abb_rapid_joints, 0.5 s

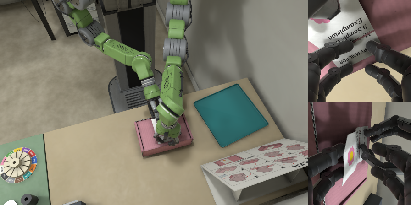R joints -35 -52 76 77 -18 -59 55, 520 -26 892, 85 7 -52, 52 4 86, 32, tips 18 -24 147, 18 24 147, -18 23 146, -18 -27 147. L joints -23 33 32 42 131 132 32, 606 -24 869, 4 0 -100, 54 84 2, 15, tips 19 15 147, 18 -16 147, -18 -17 147, -18 16 147. Torso joints 662. Base. Camera 924 -189 1826, -46 15 -88, 30 95 1
T_ROB_R: MoveAbsJ [-34.5,-52.3,75.6,76.6,-18.1,-58.7,55.5], vmax, fine, tool0;
T_ROB_R: g_MoveTo 31.7;
T_ROB_R: Set_thumb [18.4,-24.1,147.0];
T_ROB_R: Set_index [18.4,23.7,146.7];
T_ROB_R: Set_middle [-18.4,23.5,146.5];
T_ROB_R: Set_ring [-18.4,-27.3,146.7];
T_ROB_L: MoveAbsJ [-23.1,32.6,32.0,42.2,130.9,131.9,31.8], vmax, fine, tool0;
T_ROB_L: g_MoveTo 15.3;
T_ROB_L: Set_thumb [18.6,15.2,146.9];
T_ROB_L: Set_index [18.4,-16.1,146.6];
T_ROB_L: Set_middle [-18.4,-16.5,146.7];
T_ROB_L: Set_ring [-18.4,15.8,146.7];
Set_torso [661.8];
Set_base [0.0,0.0,0.0];

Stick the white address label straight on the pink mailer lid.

T_ROB_R: MoveAbsJ [-32.3,-54.8,80.8,76.2,-6.2,-64.6,47.7], vmax, fine, tool0;
T_ROB_R: g_MoveTo 31.9;
T_ROB_R: Set_thumb [19.3,-24.0,146.0];
T_ROB_R: Set_index [18.4,23.6,146.5];
T_ROB_R: Set_middle [-18.4,23.7,146.5];
T_ROB_R: Set_ring [-18.4,-23.9,146.8];
T_ROB_L: MoveAbsJ [-23.1,32.1,31.4,42.6,131.6,131.1,32.3], vmax, fine, tool0;
T_ROB_L: g_MoveTo 26.7;
T_ROB_L: Set_thumb [18.7,19.8,147.7];
T_ROB_L: Set_index [18.4,-22.9,149.1];
T_ROB_L: Set_middle [-18.4,-18.5,147.4];
T_ROB_L: Set_ring [-18.4,15.7,146.6];
Set_base [0.0,-0.1,0.0];
